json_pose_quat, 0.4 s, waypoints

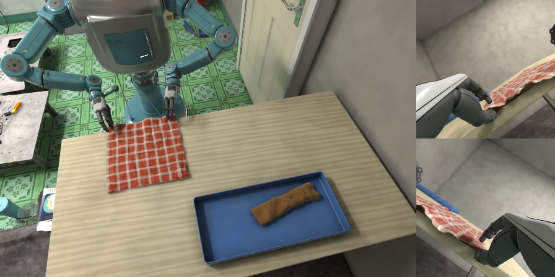R 550 -127 20, 69 21 -69, 71 1 70, 31, tips 15 27 124, 21 61 125, 4 85 125. L 550 123 20, 70 -20 -69, -70 0 -71, 27, tips 16 -30 124, 21 -61 125, 4 -84 126. Base. Camera 1248 159 877, -53 10 -84, 21 98 -2
{"right": {"position": [0.550, -0.127, 0.020], "rotation": [0.199, 0.620, 0.680, 0.337], "gripper": 0.031, "thumb": [0.015, 0.027, 0.124], "index": [0.021, 0.061, 0.125], "middle": [0.004, 0.085, 0.125]}, "left": {"position": [0.550, 0.123, 0.020], "rotation": [0.203, -0.622, 0.676, -0.338], "gripper": 0.027, "thumb": [0.016, -0.030, 0.124], "index": [0.021, -0.061, 0.125], "middle": [0.004, -0.084, 0.126]}, "base": [0.000, 0.000, 0.000]}

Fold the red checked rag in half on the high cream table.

{"right": {"position": [0.545, -0.128, 0.016], "gripper": 0.023, "thumb": [0.015, 0.031, 0.124], "index": [0.021, 0.053, 0.125]}, "left": {"position": [0.545, 0.123, 0.015], "gripper": 0.019, "thumb": [0.015, -0.036, 0.124], "index": [0.021, -0.053, 0.125]}}
